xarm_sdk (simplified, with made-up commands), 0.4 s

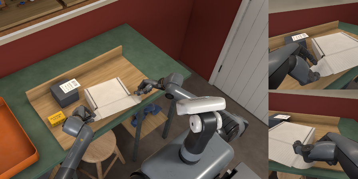R 523 -239 96, 9 53 -85, 99 -16 0, 0, tips 77 44 99, 24 57 123, 6 44 75, -13 40 67. L 563 57 99, -6 -52 -85, -99 16 -3, 10, tips 17 -28 124, 25 -65 125, 6 -43 75, -13 -40 67. Base. Camera -96 396 1167, 48 -45 -76, -63 -77 6
right.set_servo_cartesian([522.9, -238.8, 96.4, -179.9, -32.2, 80.6])
right.set_gripper_position(0)
right.move_thumb(76.7, 43.5, 99.2)
right.move_index(24.5, 57.3, 123.1)
right.move_middle(5.6, 43.6, 74.8)
right.move_ring(-13.1, 40.2, 67.0)
left.set_servo_cartesian([563.4, 57.3, 99.1, -178.1, -31.3, -100.5])
left.set_gripper_position(86)
left.move_thumb(17.0, -27.9, 123.6)
left.move_index(25.1, -64.9, 125.2)
left.move_middle(5.6, -43.3, 74.5)
left.move_ring(-13.1, -40.3, 67.0)
base.move(0.0, 0.0, 0.0)

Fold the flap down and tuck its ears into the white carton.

right.set_servo_cartesian([522.3, -232.6, 71.3, -179.8, -32.2, 80.4])
right.set_gripper_position(5)
right.move_thumb(76.8, 44.2, 99.4)
right.move_index(24.8, 57.7, 123.0)
right.move_middle(5.6, 43.6, 74.2)
right.move_ring(-13.1, 40.2, 67.1)
left.set_servo_cartesian([562.2, 52.0, 72.5, -180.2, -31.7, -99.6])
left.set_gripper_position(87)
left.move_thumb(17.1, -27.8, 123.6)
left.move_index(25.0, -64.8, 125.3)
left.move_middle(5.6, -43.4, 74.7)
left.move_ring(-13.1, -41.0, 66.8)
